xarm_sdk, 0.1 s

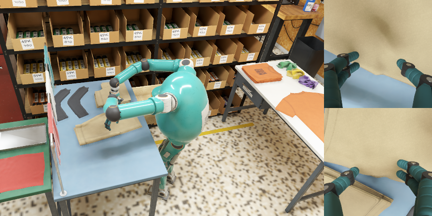R 459 87 863, 0 0 -100, 21 98 0, 72, tips 0 -45 145, 12 44 147, -12 44 147. L 379 259 863, 0 2 -100, -22 -97 -1, 72, tips 0 45 146, 12 -44 147, -12 -44 147. Base. Camera -352 1499 2279, 22 -73 -65, -92 -37 10
right.set_servo_cartesian([459.1, 87.2, 862.8, -180.0, -0.3, 167.9])
right.set_gripper_position(485)
right.move_thumb(0.0, -45.2, 145.3)
right.move_index(11.5, 43.9, 146.6)
right.move_middle(-11.5, 43.8, 146.7)
left.set_servo_cartesian([379.0, 258.9, 863.2, -179.1, 0.2, -13.0])
left.set_gripper_position(485)
left.move_thumb(0.0, 45.2, 146.1)
left.move_index(11.5, -43.8, 146.9)
left.move_middle(-11.5, -43.9, 146.5)
base.move(0.0, 0.0, 0.0)

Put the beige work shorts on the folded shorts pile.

right.set_servo_cartesian([471.2, 97.9, 861.8, -180.0, -0.3, 159.4])
right.set_gripper_position(488)
right.move_thumb(0.0, -45.2, 145.1)
right.move_index(11.5, 44.3, 146.7)
right.move_middle(-11.5, 44.2, 146.7)
left.set_servo_cartesian([370.0, 260.0, 862.2, -179.4, 0.6, -21.5])
left.set_gripper_position(489)
left.move_thumb(0.0, 45.4, 146.1)
left.move_index(11.5, -44.2, 146.9)
left.move_middle(-11.5, -43.5, 146.9)
base.move(0.1, 0.2, 0.0)
